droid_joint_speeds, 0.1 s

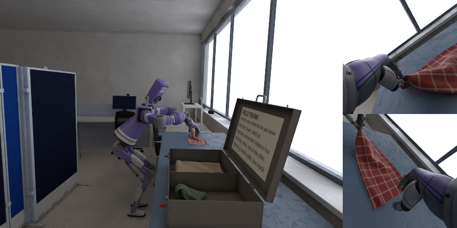R joints 120 67 -79 115 77 -61 22, 539 -220 85, 1 0 -100, 89 46 0, 42, tips 14 18 124, 21 75 125, 4 74 126, -12 74 121. L joints 119 50 -87 132 28 -83 84, 552 120 97, 37 0 -93, -93 0 -37, 0, tips 16 -42 122, 20 -57 124, 4 -57 124, -12 -54 122. Torso joints 290. Base. Camera 307 -2293 543, 1 99 -12, 100 -1 3

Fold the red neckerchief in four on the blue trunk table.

[-0.06, 0.01, 0.06, -0.12, 0.47, 0.08, -0.86, 0.57, 0.000, 0.000, 0.000, 0.000, 0.000, 0.000, 0.000, 0.000, 0.000, 0.000, 0.000, 0.000, -0.01, 0.04, 0.03, 0.03, 0.22, -0.02, -0.03, 1.00, 0.000, 0.000, 0.000, 0.000, 0.000, 0.000, 0.000, 0.000, 0.000, 0.000, 0.000, 0.000, 0.000, 0.000, 0.000, 0.00]
